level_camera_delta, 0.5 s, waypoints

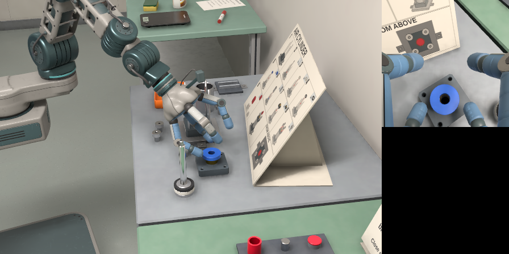R 28 672 1092, 64 70 -30, -75 50 -43, 81, tips 0 -50 158, 50 0 157, 0 50 158, -50 0 158. Base. Camera 767, -2 51 86, 100 4 0

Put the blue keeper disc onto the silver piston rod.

R513524495500500500499t500500500i500500500m500499500r500500500 B500500500
